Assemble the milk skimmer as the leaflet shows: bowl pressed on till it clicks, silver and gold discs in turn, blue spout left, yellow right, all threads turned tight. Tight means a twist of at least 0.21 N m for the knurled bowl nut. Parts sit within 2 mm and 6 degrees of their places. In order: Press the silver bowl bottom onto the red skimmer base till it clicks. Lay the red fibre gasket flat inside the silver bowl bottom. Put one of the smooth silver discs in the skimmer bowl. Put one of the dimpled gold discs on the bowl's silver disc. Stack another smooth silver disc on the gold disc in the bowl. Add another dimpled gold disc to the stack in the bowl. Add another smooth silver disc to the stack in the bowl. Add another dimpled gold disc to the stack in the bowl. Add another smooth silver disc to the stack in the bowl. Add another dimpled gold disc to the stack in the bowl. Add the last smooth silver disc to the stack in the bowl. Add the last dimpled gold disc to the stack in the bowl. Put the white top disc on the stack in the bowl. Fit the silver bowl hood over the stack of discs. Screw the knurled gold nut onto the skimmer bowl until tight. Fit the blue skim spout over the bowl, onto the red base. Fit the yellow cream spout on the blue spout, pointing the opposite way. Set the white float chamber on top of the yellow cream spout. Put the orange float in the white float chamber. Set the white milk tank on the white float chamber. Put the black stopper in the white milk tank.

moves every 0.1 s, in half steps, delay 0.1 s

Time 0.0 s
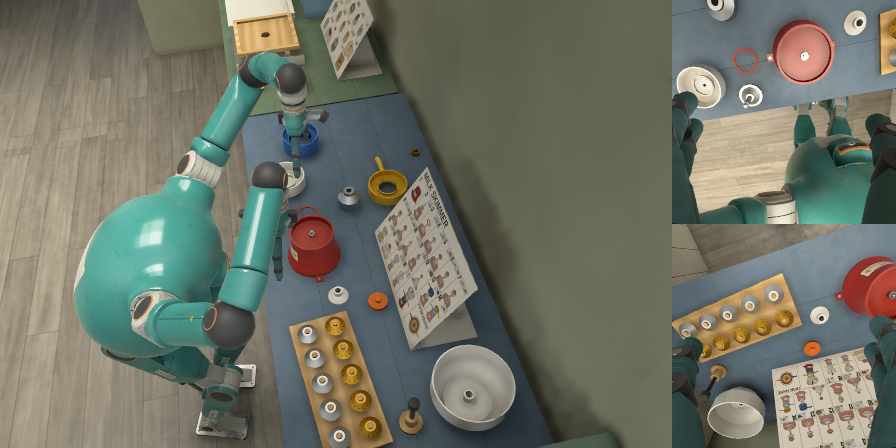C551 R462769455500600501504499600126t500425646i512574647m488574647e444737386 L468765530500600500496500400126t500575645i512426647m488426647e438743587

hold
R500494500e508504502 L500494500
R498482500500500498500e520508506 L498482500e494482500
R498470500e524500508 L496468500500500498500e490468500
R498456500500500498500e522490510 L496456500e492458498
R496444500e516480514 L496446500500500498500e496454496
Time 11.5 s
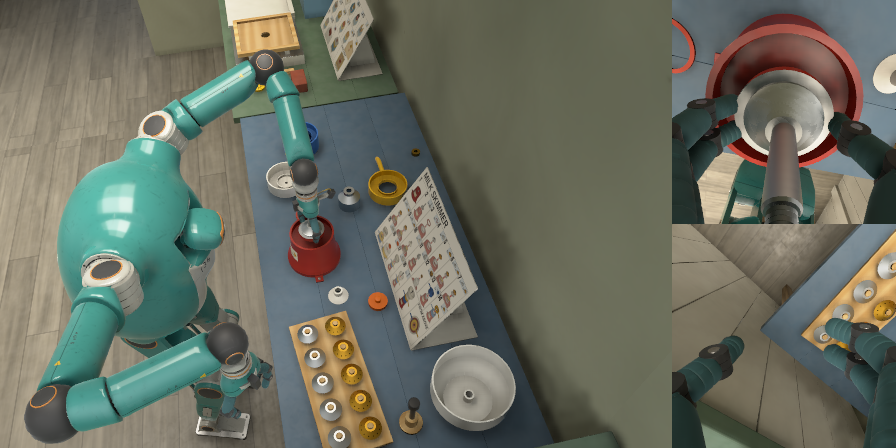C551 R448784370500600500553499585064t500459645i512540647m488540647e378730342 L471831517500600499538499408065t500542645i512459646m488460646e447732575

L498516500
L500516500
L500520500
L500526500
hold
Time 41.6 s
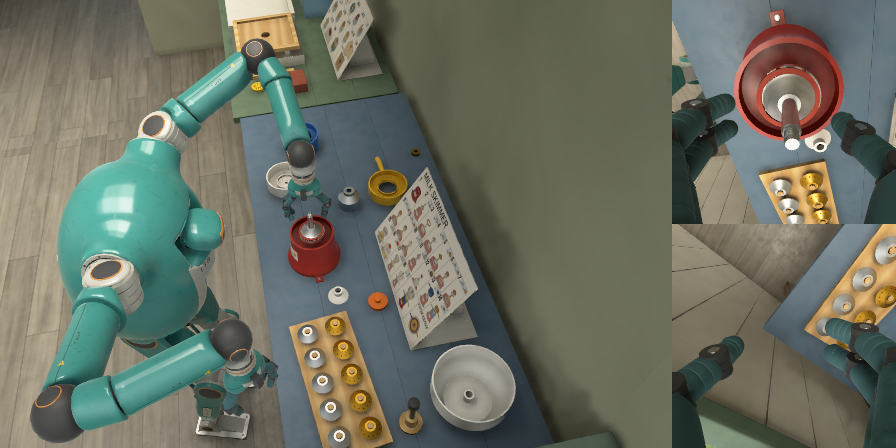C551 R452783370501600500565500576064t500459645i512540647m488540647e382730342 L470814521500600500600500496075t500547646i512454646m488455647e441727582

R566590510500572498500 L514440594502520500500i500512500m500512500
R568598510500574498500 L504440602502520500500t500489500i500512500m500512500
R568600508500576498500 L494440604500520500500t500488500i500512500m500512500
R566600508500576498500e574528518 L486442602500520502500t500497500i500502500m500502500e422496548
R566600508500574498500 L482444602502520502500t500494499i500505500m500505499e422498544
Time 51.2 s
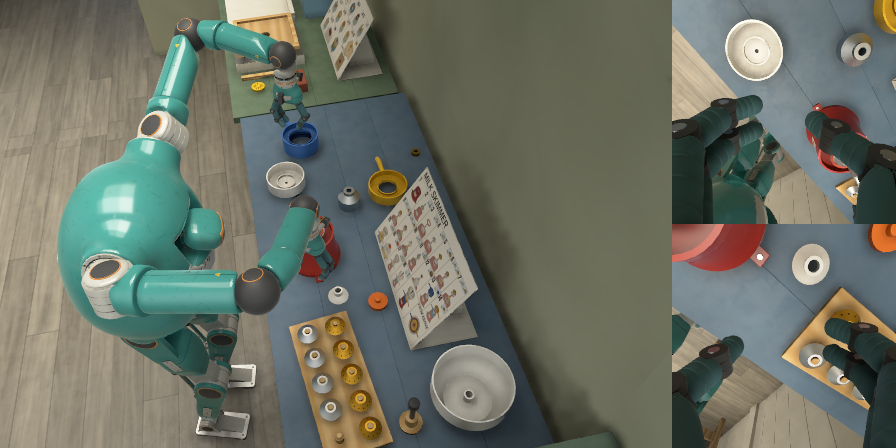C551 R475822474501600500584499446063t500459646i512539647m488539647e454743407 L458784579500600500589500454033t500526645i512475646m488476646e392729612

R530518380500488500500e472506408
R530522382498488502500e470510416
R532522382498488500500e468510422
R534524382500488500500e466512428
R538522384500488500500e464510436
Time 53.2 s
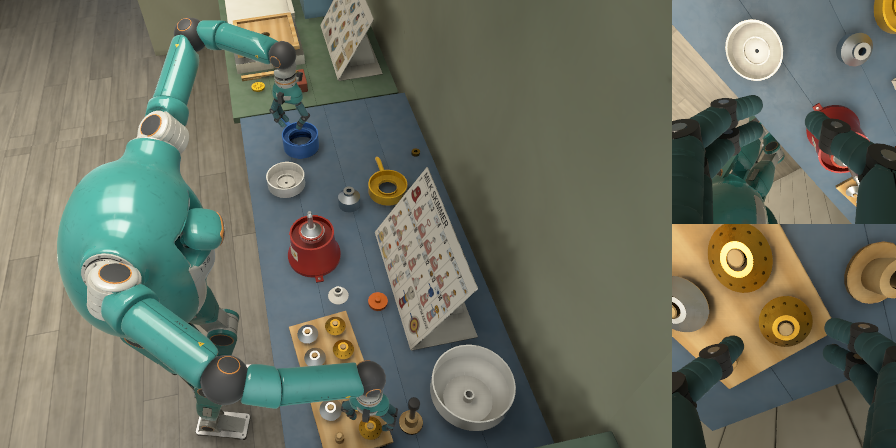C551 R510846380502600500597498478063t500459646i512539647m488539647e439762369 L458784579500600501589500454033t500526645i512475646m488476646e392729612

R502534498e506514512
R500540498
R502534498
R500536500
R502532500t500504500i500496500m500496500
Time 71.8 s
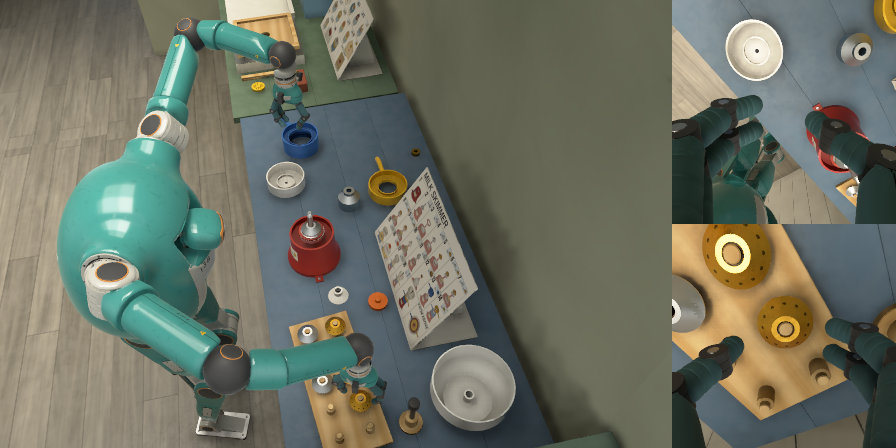C551 R505848398502600499597498477063t500459645i512540647m488539647e441756372 L458784579500600501589500454033t500526645i512475646m488476646e392729612

R502534498500500500500
R500534500
R500530500t500504500i500496500m500496500
R500520500t500505500i500495500m500495500
Rt500505500i500495500
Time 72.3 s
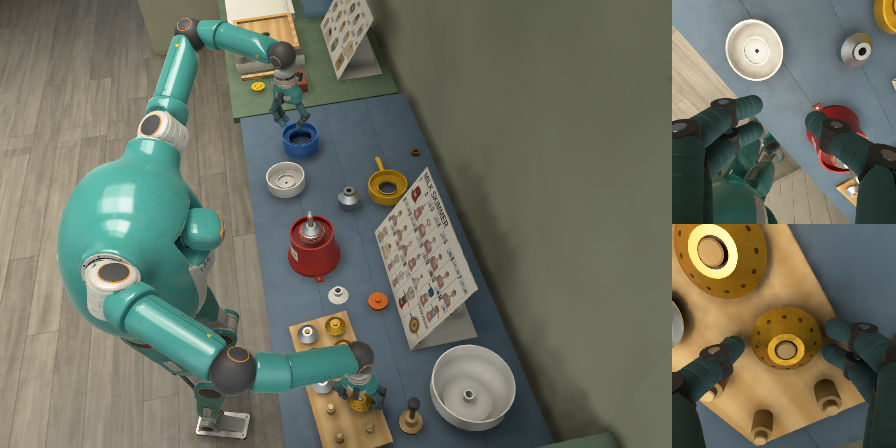C551 R505857397501600499597499477060t500461645i512538647m488538647e442762374 L458784579500600501589500454033t500526645i512475646m488476646e392729612

Rt500501500i500499500m500499500
Rt500501500i500499500m500498500
Rt500501500i500499500
hold
R500492500
R500486500t500502500i500499500
hold
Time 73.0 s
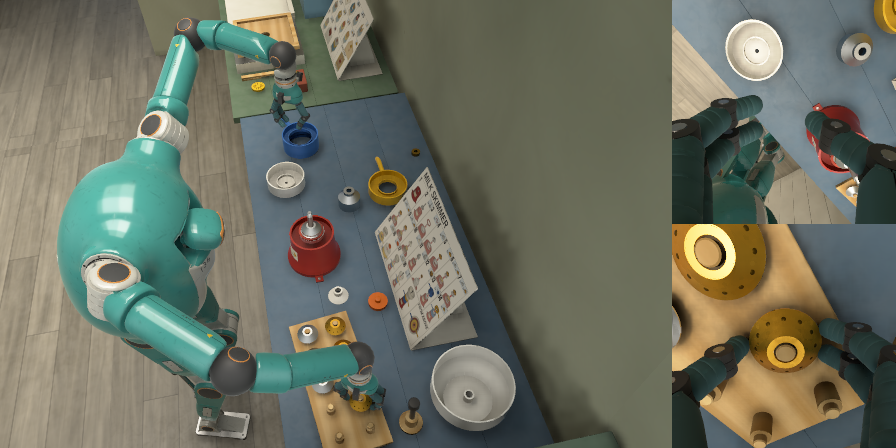C551 R505857397502600499597498477054t500464645i512535647m488535647e442762374 L458784579500600501589500454033t500526645i512475646m488476646e392729612

Ri500499500
R500500500t500501500i500498500m500498500
Rt500501500
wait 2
Rt500499500i500501500m500502500
R500498500t500493500i500507500m500507500
hold
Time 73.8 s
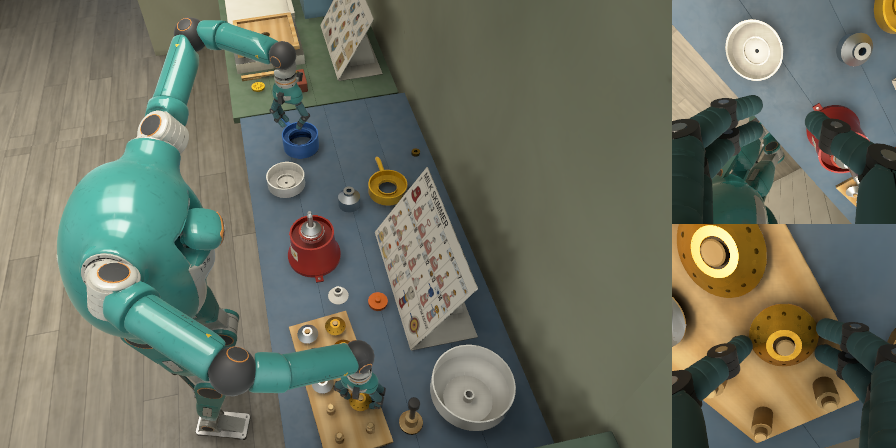C551 R505856397502600499597498477051t500466645i512533647m488533647e442762374 L458784579500600501589500454033t500526645i512475646m488476646e392729612

R500496500
R500482500
R500466500
R500460500
R498464500
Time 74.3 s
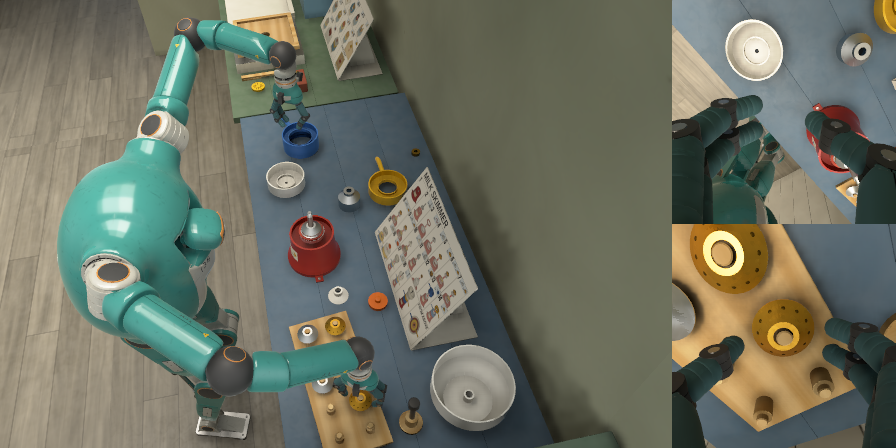C551 R505850397502600499597498477063t500459645i512540647m488539647e442759373 L458784579500600501589500454033t500526645i512475646m488476646e392729612

R500476502
hold
hold
R500516500
R498530502
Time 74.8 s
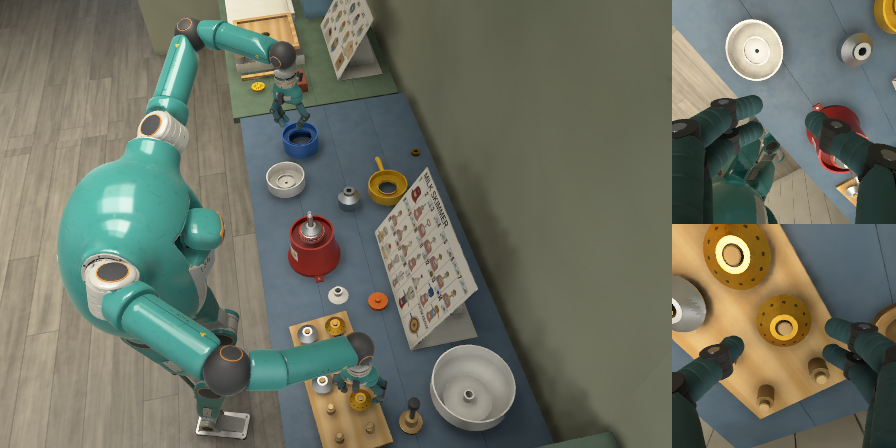C551 R505847398502600499597498477063t500459645i512540647m488539647e441756372 L458784579500600501589500454033t500526645i512475646m488476646e392729612

R498538502
R502534500
R500534500
R500528500t500504500i500496500m500496500
R500518500t500505500i500495500m500495500
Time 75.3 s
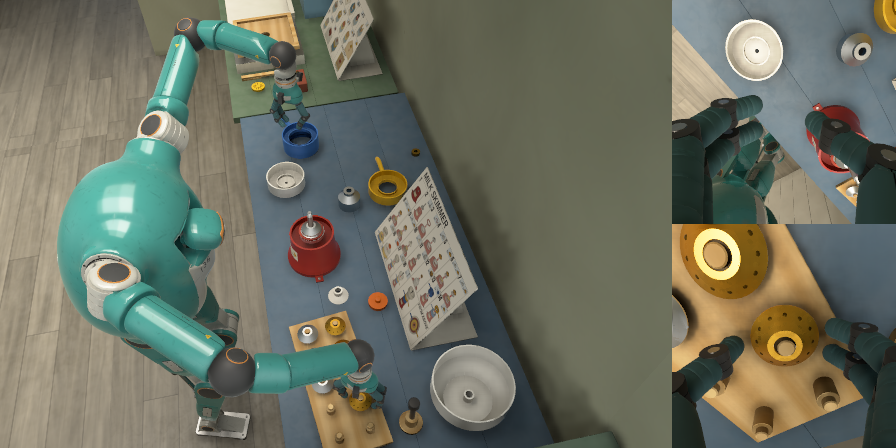C551 R505856398501600499597498477063t500459645i512540647m488539647e442762373 L458784579500600501589500454033t500526645i512475646m488476646e392729612

R500508500t500505500i500495500
Rt500501500i500499500m500499500
Rt500502500i500499500m500498500
Ri500499500
hold
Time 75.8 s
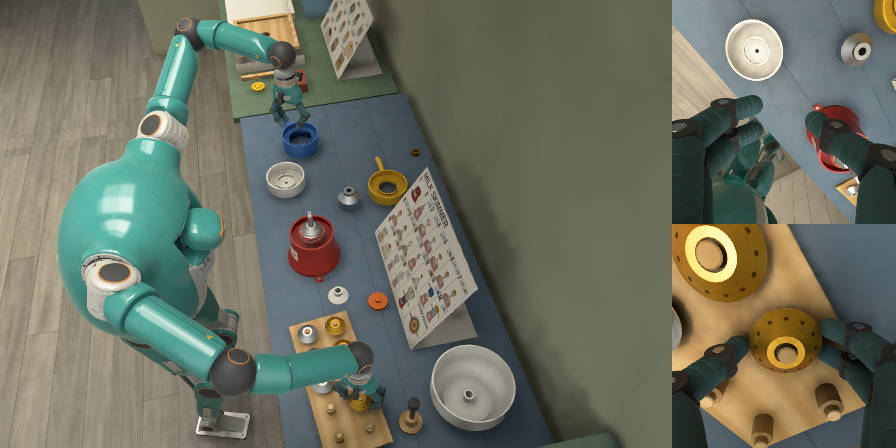C551 R505858398502600499597498477054t500464645i512535647m488535647e442764374 L458784579500600501589500454033t500526645i512475646m488476646e392729612

R500492500i500498500
R500486500e500484500
R500488500t500502500
hold
hold
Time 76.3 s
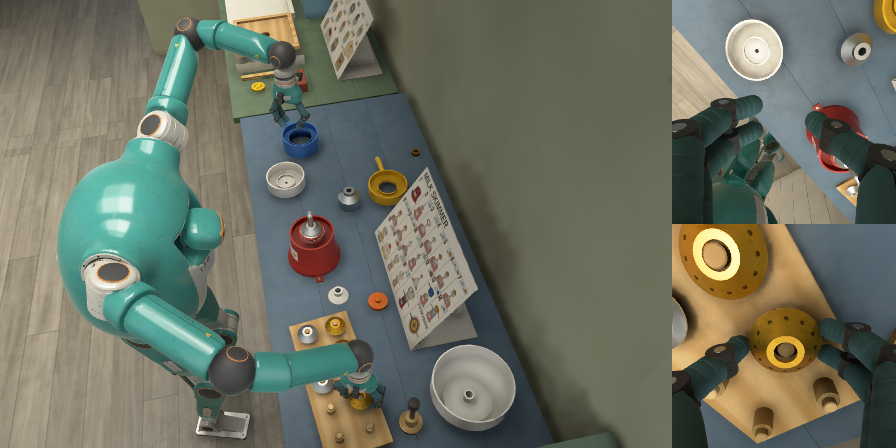C551 R505856398502600499597498477053t500464646i512535647m488534647e442761374 L458784579500600501589500454033t500526645i512475646m488476646e392729612

Rm500498499
R502496500
R502482500
R500464504
R494452520500502500500
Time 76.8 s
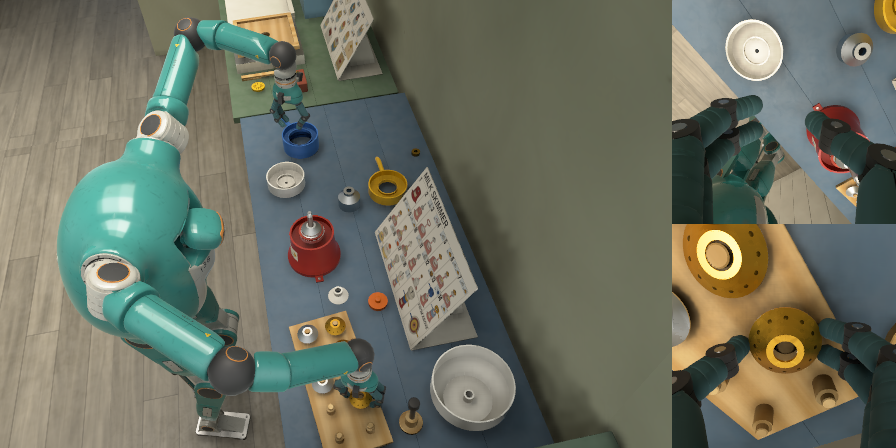C551 R505853398502600500597498477053t500464646i512535647m488534647e442761374 L458784579500600501589500454033t500526645i512475646m488476646e392729612

R486448542500506500500
R478446572500510502500
R472446594500512502500e512458520
R470448606500514502500e518458530
R468452610500514502500e520464538
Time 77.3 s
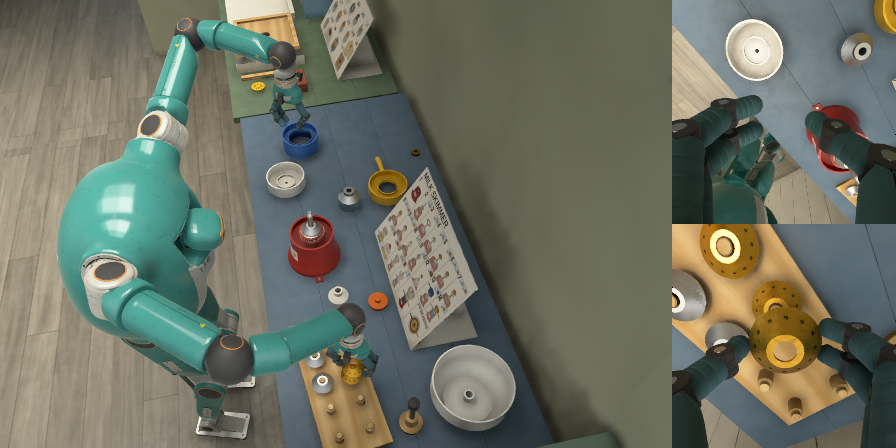C551 R500839415502600500595498470053t500464646i512535647m488534646e443751375 L458784579500600501589500454033t500526645i512475646m488476646e392729612

R466452612500514502500e520468544
R468450610500514500500e520470550
R468454610500512500500e520472556
R468454612502512502500e520474564
R468456612502514502500e520474570
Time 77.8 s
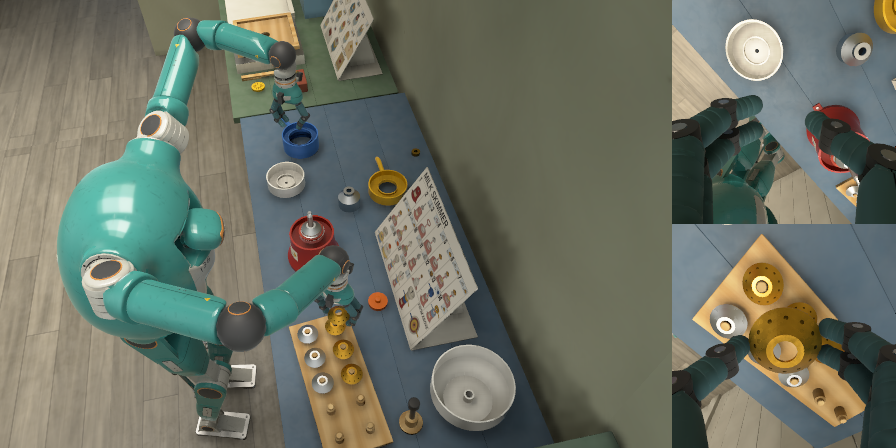C551 R492826446501600500591498458053t500464646i512535647m488534646e448742387 L458784579500600501589500454033t500526645i512475646m488476646e392729612

R468456612500514500500
R468458612500512502500
R470454612500512502500
R468458612500514500500
R468458614500514500500e500478594
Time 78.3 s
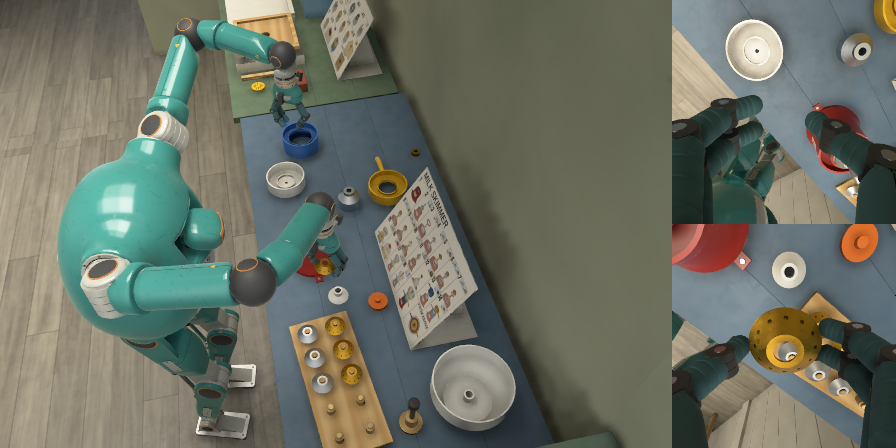C551 R483814477500600500585500447053t500464646i512535647m488534646e453736408 L458784579500600501589500454033t500526645i512475646m488476646e392729612

R468460614500514500500e494478598
R468464614502512500500e488486600
R468472614502512500500
R470480608500512500500
R476512580500512500500
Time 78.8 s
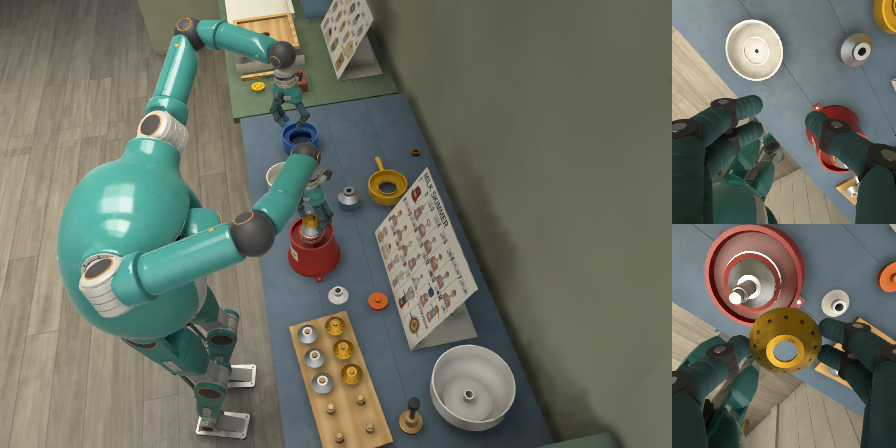C551 R474804508500600500577500437053t500464646i512535647m488534646e451732435 L458784579500600501589500454033t500526645i512475646m488476646e392729612

R486538550502508500500
R496546522502504500500
R500538506
R500522500
hold
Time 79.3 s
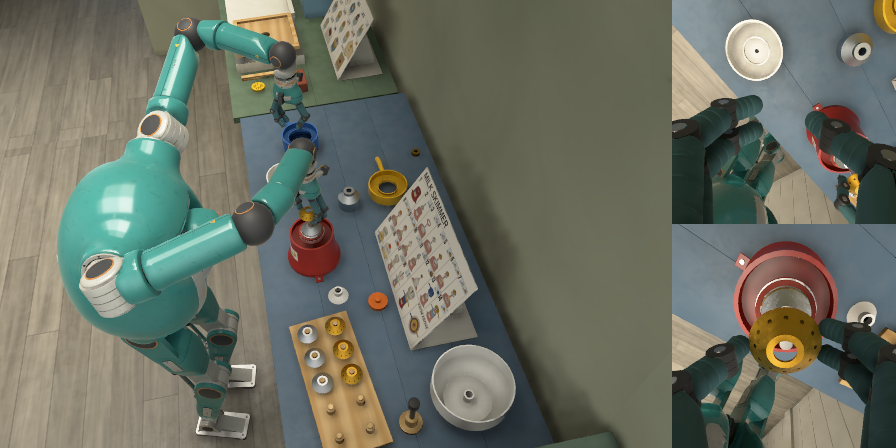C551 R472812517500600500574500433053t500464646i512535647m488534646e449738447 L458784579500600501589500454033t500526645i512475646m488476646e392729612

R500500500
hold
R500502500500502500500
R502510500
R504520500
R502524500e500508506
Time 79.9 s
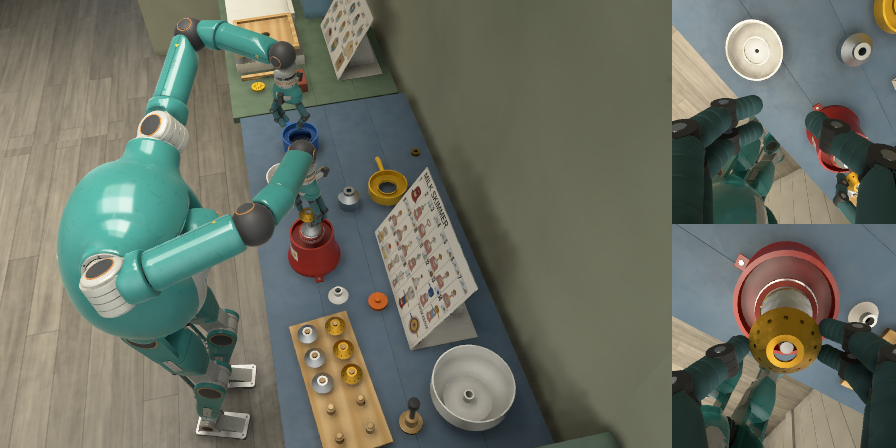C551 R472814517500600500573500432053t500464646i512535647m488534646e449739447 L458784579500600501589500454033t500526645i512475646m488476646e392729612

R500526500
R500530500
R500538500
R502540500
R500540500t500501500m500499500
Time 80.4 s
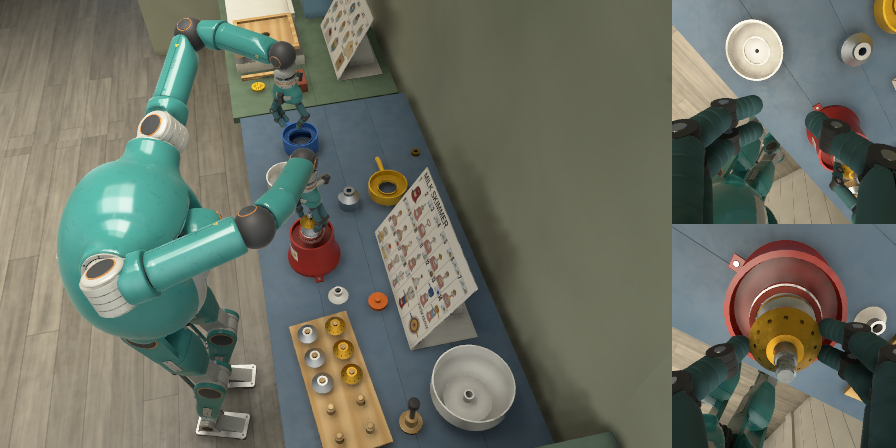C551 R472822517500600500574500432053t500464646i512535647m488534646e449744448 L458784579500600501589500454033t500526645i512475646m488476646e392729612

R500526500i500499500m500499500
R500510500t500499500i500501500m500501500
Rt500498500i500503500m500502500
Rt500496500i500504500m500504500
Rt500496500i500505500m500505500
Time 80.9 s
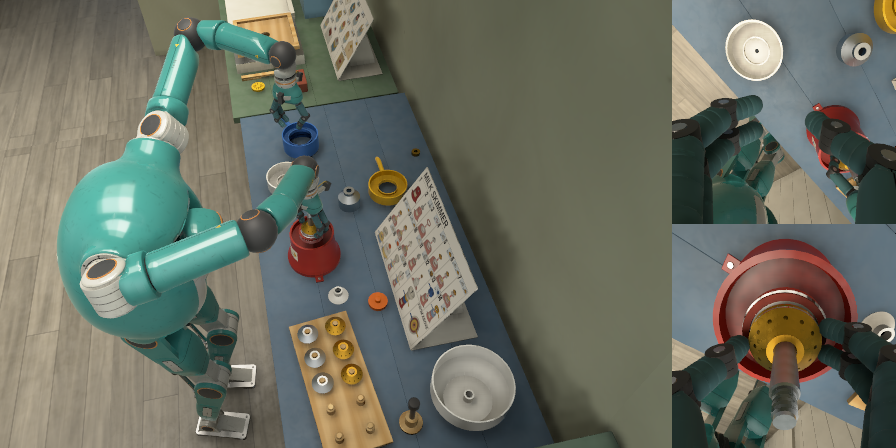C551 R472828517500600500574500432055t500463646i512535647m488535647e450747449 L458784579500600501589500454033t500525645i512475646m488476646e392729612

Ri500503500
R500496500
R500482500m500501500
R500466500
R500454500
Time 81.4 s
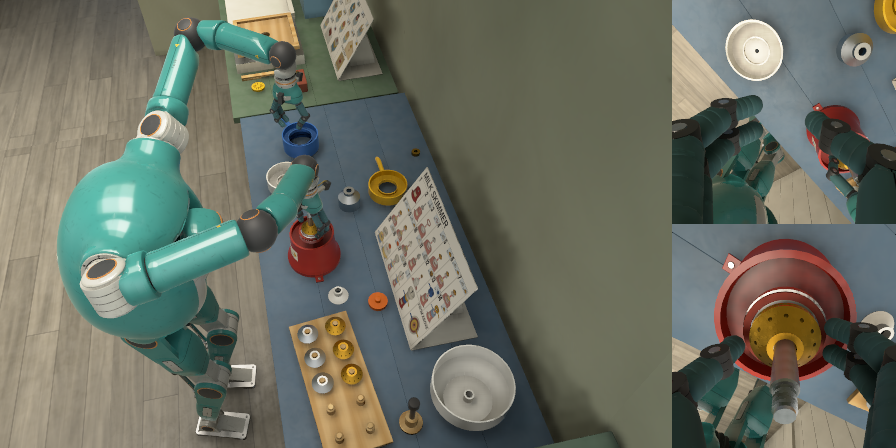C551 R472827517500600500574500432062t500460646i512539647m488539647e450746449 L458784579500600501589500454033t500526645i512475646m488476646e392729612

R500450500e496466498
R500440500
R500434500
R498440500
R500454500
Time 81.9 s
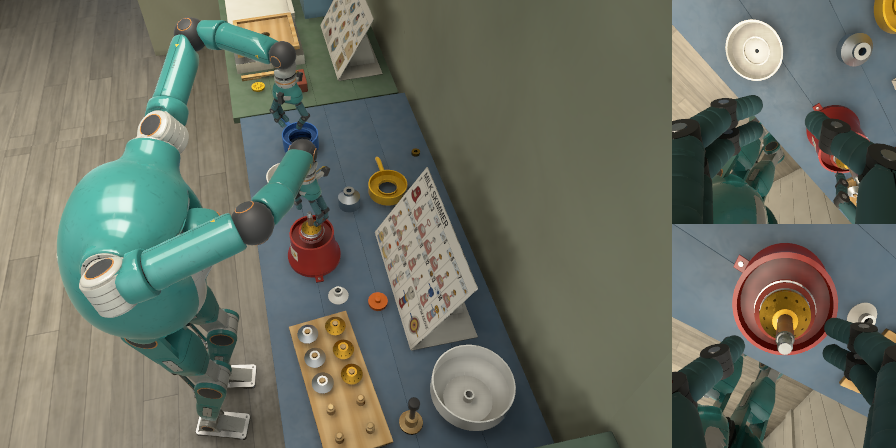C551 R472812517500600501574500432063t500460646i512539647m488539647e449737447 L458784579500600501589500454033t500526645i512475646m488476646e392729612

R500474500
hold
R500500500
hold
hold
B500502498
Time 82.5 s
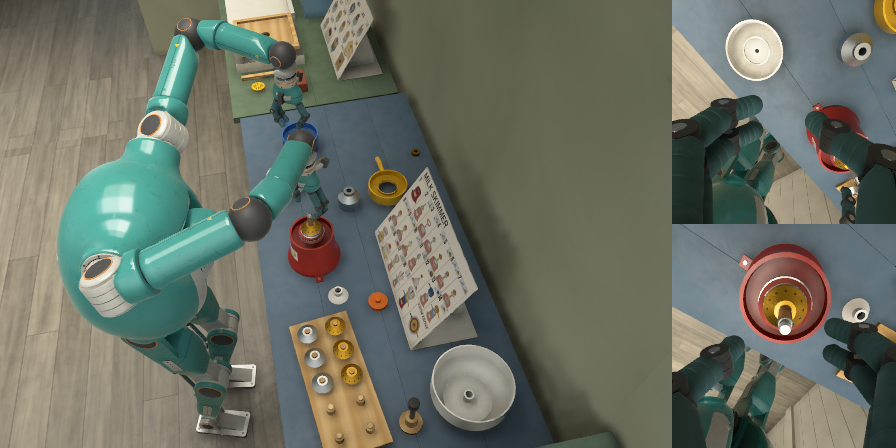C551 R472805517500600500573500432063t500460646i512539647m488539647e448734447 L458784579500600501589500454033t500526645i512475646m488476646e392729612

B501506495
B501511492
B501516489
B502520486
B503523483
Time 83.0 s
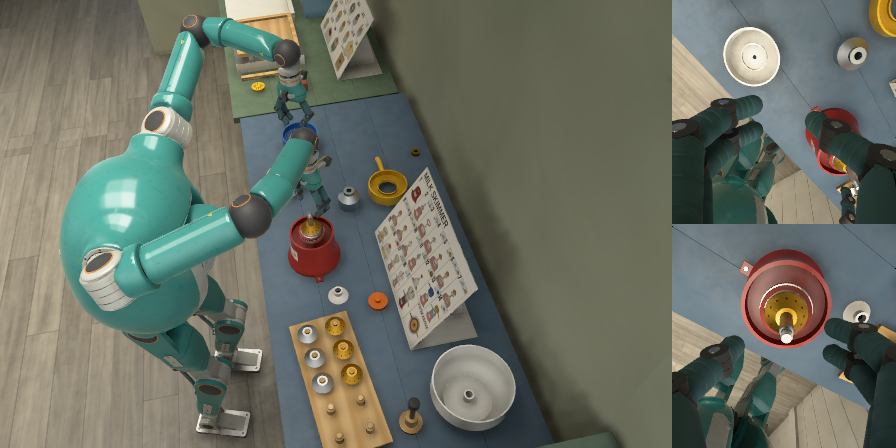C551 R474805520500600501572500430063t500460646i512539647m488539647e448735449 L462784582500600501587500452033t500525645i512475646m488476646e396729616

B503526480
B503530477
B503532476
B504534474
B504536473
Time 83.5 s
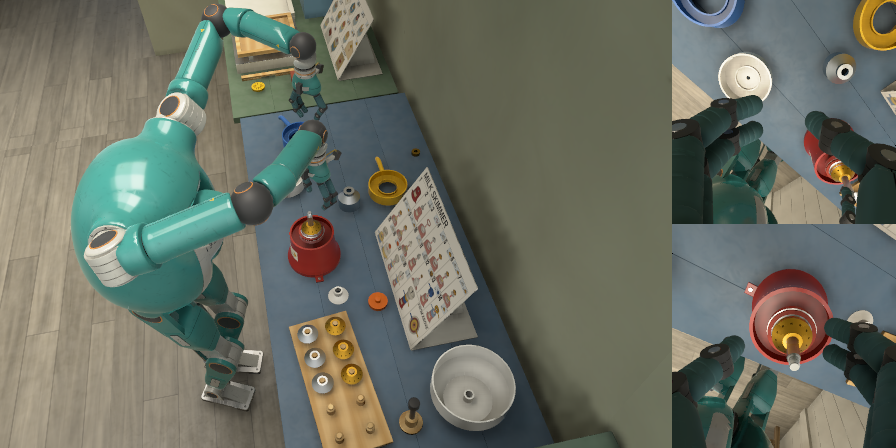C551 R480805527500600500566500425063t500460646i512539647m488539647e448734458 L473784590500600501583500445033t500526645i512475646m488476646e409729628

B504537472
B504537472
B504538472
B504537472
B504536473
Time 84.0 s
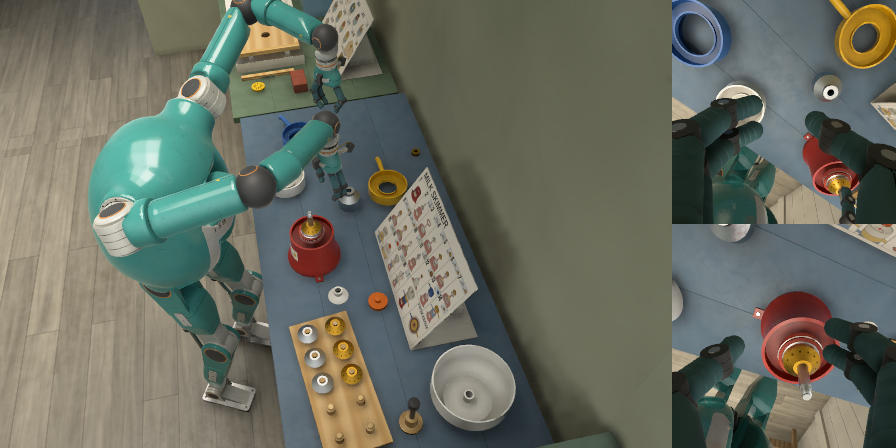C551 R488805535500600501557500418063t500460646i512539647m488539647e449734470 L488784599500600501577500436033t500526645i512475646m488476646e428729644

B504534475
B504532476
B503529478
B502526480
B502523483
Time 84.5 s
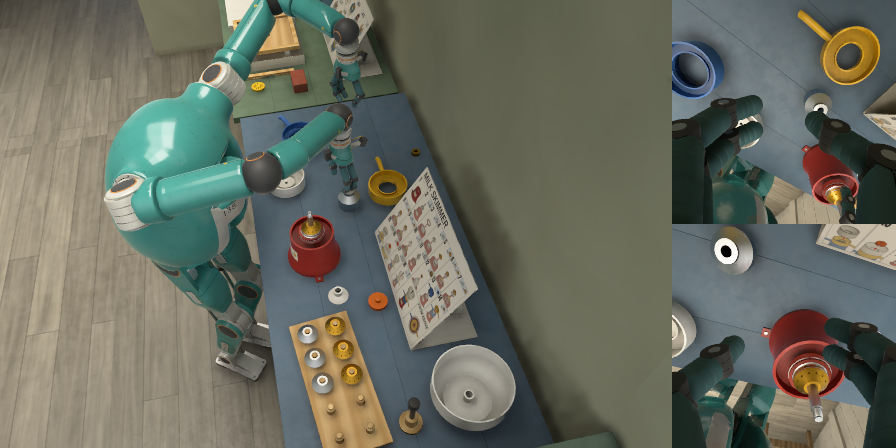C551 R496805542500600500550500413063t500460646i512539647m488539647e452734481 L502784605500600500571500429033t500526645i512475646m488476646e447729655

B502520485
B502515488
R500500498 B501511492
B501506496
hold
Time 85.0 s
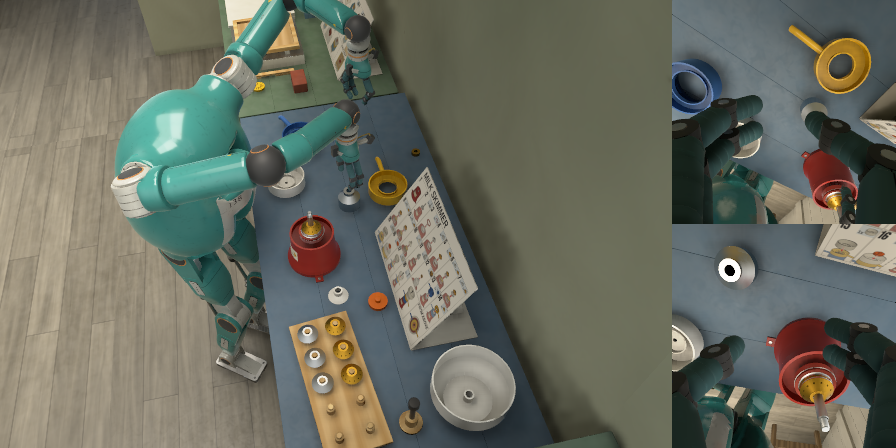C551 R500805545500600500546500411063t500460646i512539647m488539647e453735486 L509784608500600500567500426033t500526645i512475646m488476646e457729661

hold
hold
hold
hold
R498482492500504500500t500499500m500501500
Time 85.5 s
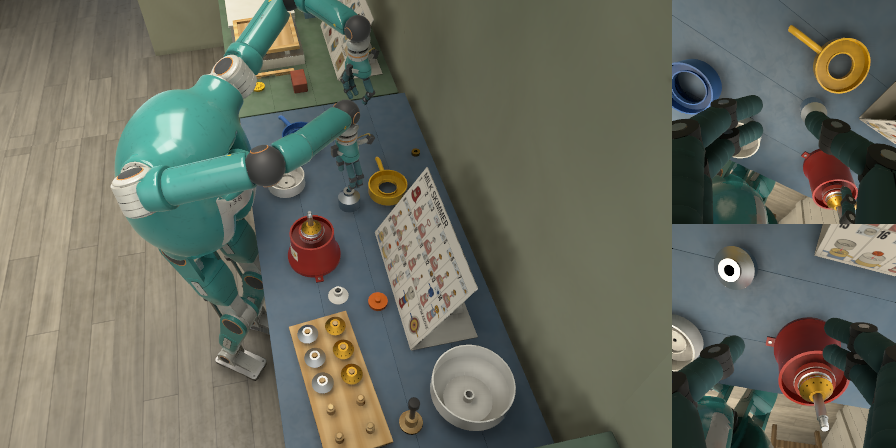C551 R500805544500600500545500411063t500460646i512539647m488539647e453734486 L509784607500600500567500426033t500526645i512475646m488476646e458729661

R496468474500508500500
R492482440500516500500
R488506410500524500500
R486524388500528502500e482490402
R484532378500530502500
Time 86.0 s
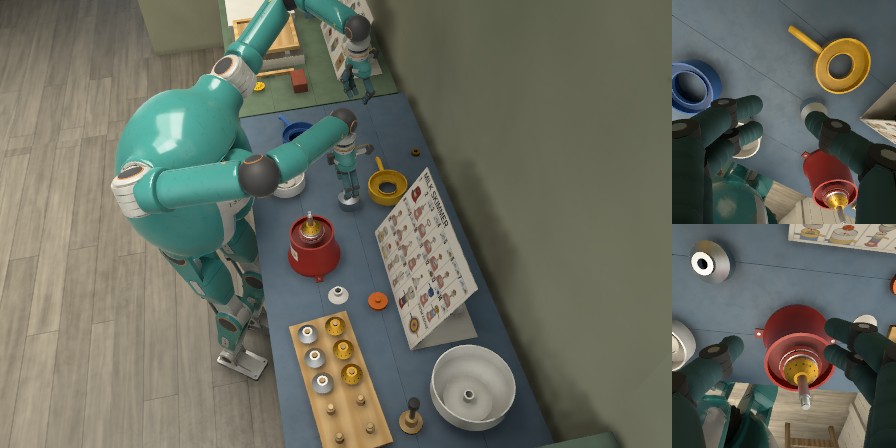C551 R498803530500600501532500405064t500459646i512539647m488540646e451731475 L509784607500600500567500426033t500526645i512475646m488476646e458729661

R482534376498530502500
R482536378498532502500
R482538380500532500500e462504414
R482538378500530500500
R484538380498530502500
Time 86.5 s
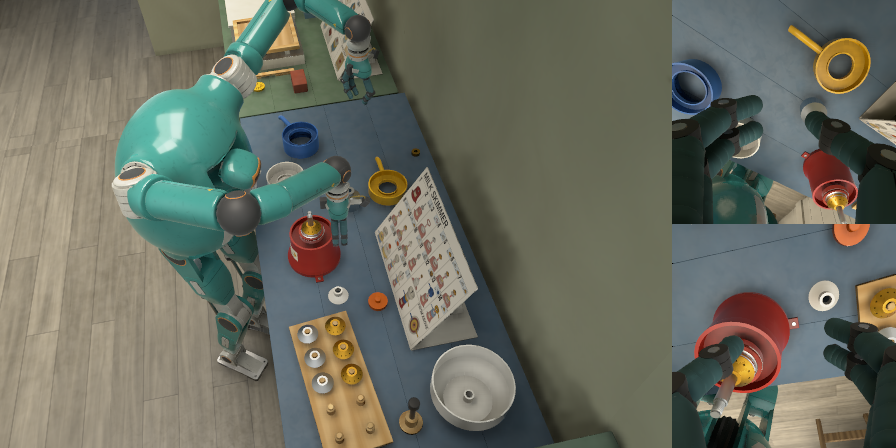C551 R493813496500600500504500400064t500459646i512539647m488540646e443731448 L509784607500600500567500426033t500526645i512475646m488476646e458729661

R484540378498532502500
R484540380498532500500
R484538380498530500500e452512442
R484540380500530500500e454514450
R484540380500532500500e454520454
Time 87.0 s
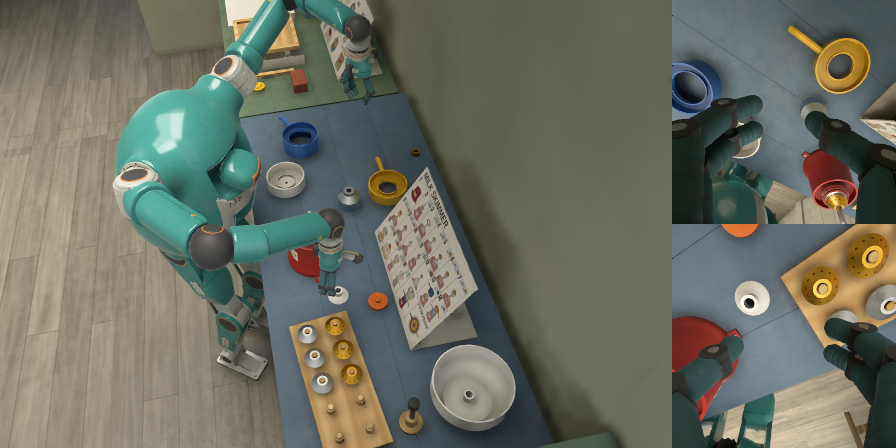C551 R489823463499600500475499403064t500459646i512539647m488540646e430735430 L509784607500600500567500426033t500526645i512475646m488476646e458729661

R484540380498532500500e458522458
R484542380498530500500e464526464
R484544380498530500500e468528468
R486540380498530500500e470528476
R486546390500528500500e480534482
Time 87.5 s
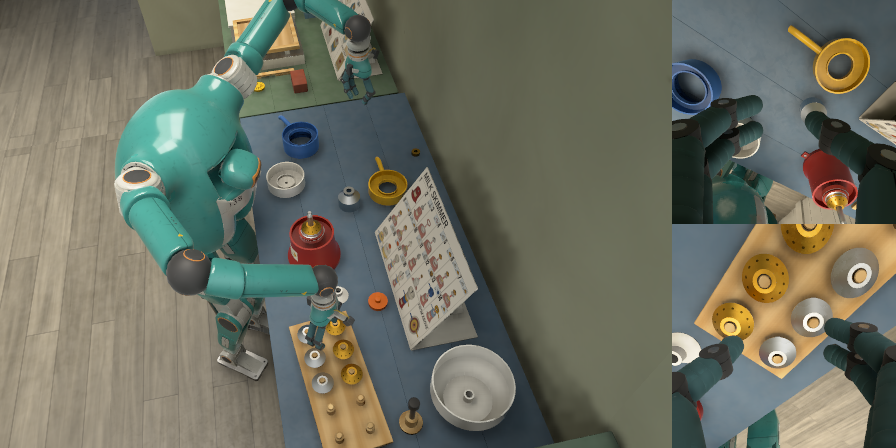C551 R484835430499600499448499415064t500459646i512539647m488540646e419742419 L509784607500600500567500426033t500526645i512475646m488476646e458729661

R488544404500526500500
R490546430498522500500
R496538458498516498500
R500522482
R500508496498502500500
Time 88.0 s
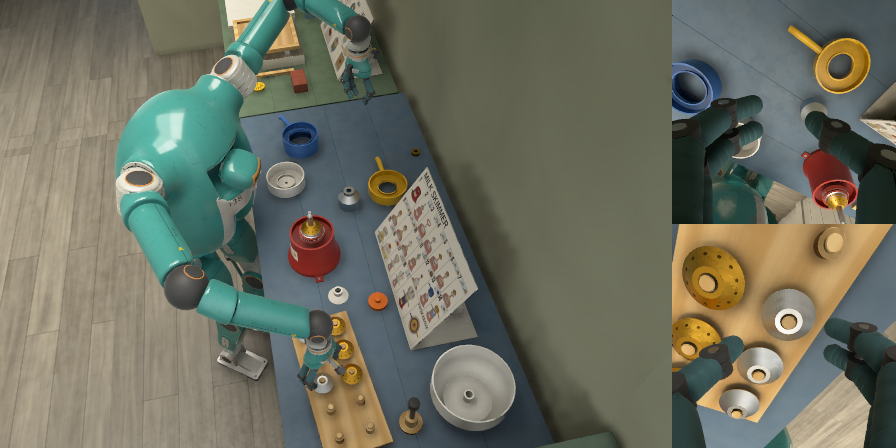C551 R481846410499600499432499427064t500459646i512539647m488540646e416751416 L509784607500600500567500426033t500526645i512475646m488476646e458729661

R500500500
hold
R500502500
R502516498
R502530498
R502536498
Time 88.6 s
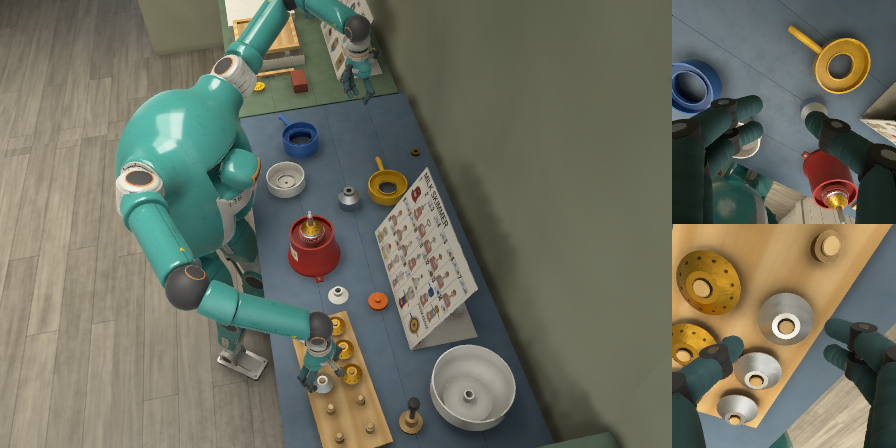C551 R481847410499600498432498427064t500459646i512539647m488540646e416752416 L509784607500600500567500426033t500526645i512475646m488476646e458729661

R500534496
R500532498
R500528500t500504500i500496500m500496500
R500518500t500505500i500495500m500495500
R500508500t500505500m500495500
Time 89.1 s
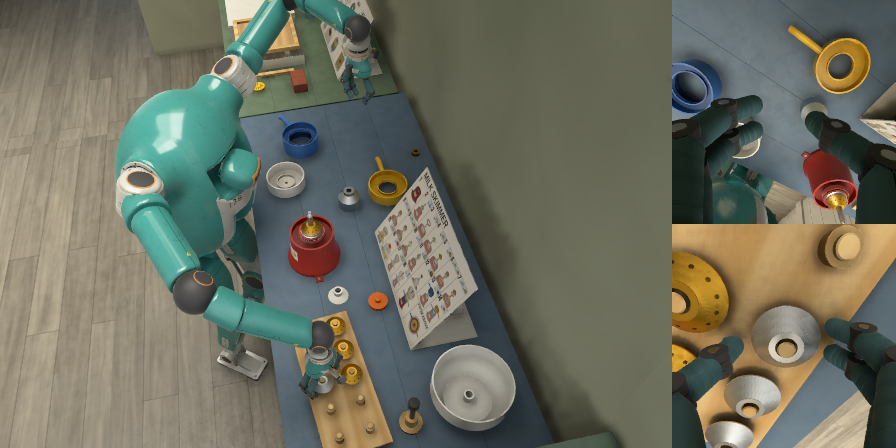C551 R481856410499600499432498427063t500459646i512539647m488540647e418758417 L509784607500600500567500426033t500526645i512475646m488476646e458729661

Rt500505500i500496500m500495500
Rt500502500i500498500m500499500
Rm500499500
Rt500501500
R500492500
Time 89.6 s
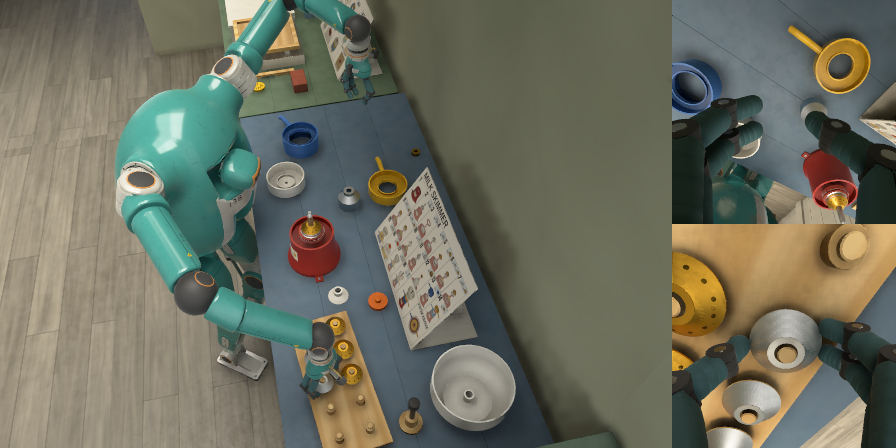C551 R481858410499600498432498427053t500464646i512534647m488535647e418759417 L509784607500600500567500426033t500526645i512475646m488476646e458729661

R500486500
R500488498t500502499
Ri500498499
Rm500498500
hold
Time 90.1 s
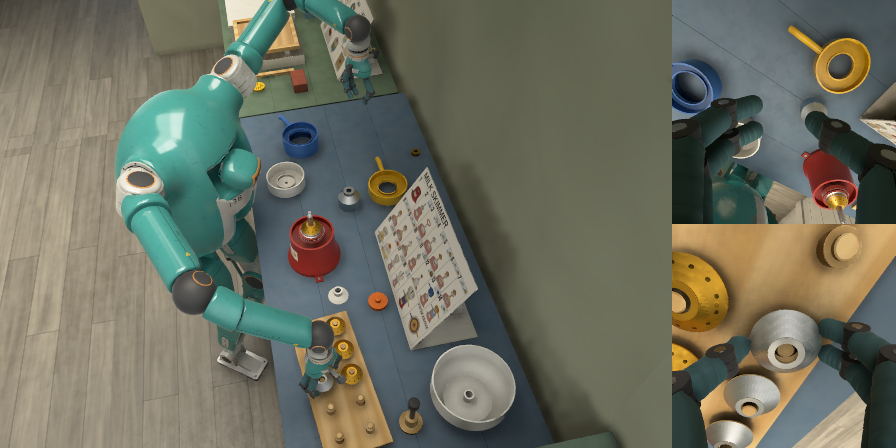C551 R481856409499600498432498427053t500465645i512534647m488535647e418758417 L509784607500600500567500426033t500526645i512475646m488476646e458729661

R500498500i500499500
R500482500
R500464504500498500500m500499500e496472496
R500450522500490500500e492460496
R496446544502480500500e490456496
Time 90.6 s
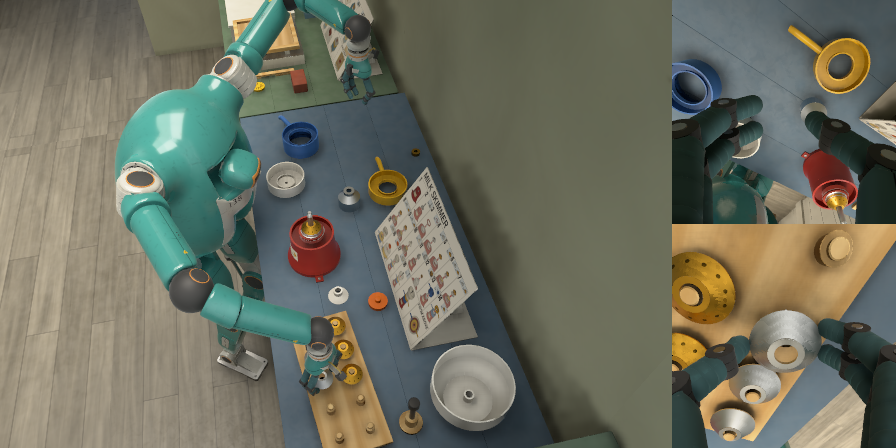C551 R481850410499600498433498426053t500465645i512534647m488535647e417755416 L509784607500600500567500426033t500526645i512475646m488476646e458729661

R492442572502472500500
R490444594500466502500
R490444608500462502500
R490444612502462500500
R490446612502462500500e512460516
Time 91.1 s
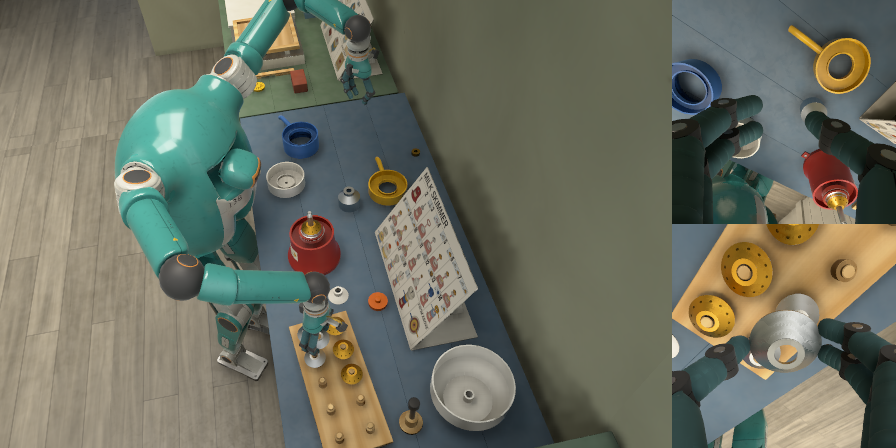C551 R479835433499600498458498409053t500465645i512534647m488535647e415743416 L509784607500600500567500426033t500526645i512475646m488476646e458729661

R490446612502462502500e520460524
R488448614502462502500e526464528
R490448614502462500500
R488452614502464500500
R490450612502464500500
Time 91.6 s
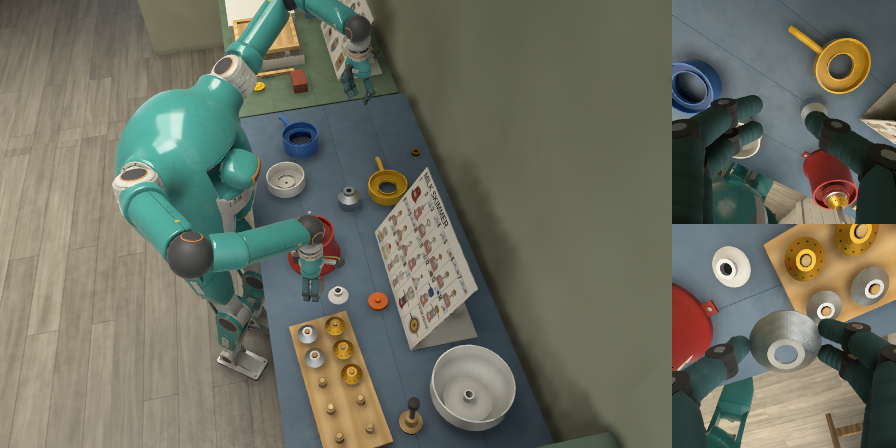C551 R477821464500600499492499400053t500465645i512534647m488535647e421733423 L509784607500600501567500426033t500526645i512475646m488476646e458729661

R490452612500462502500
R492452614500462500500e544470556
R490454616502462500500e544470562
R490458616502462500500e544476566
R490464616502462500500e544482572
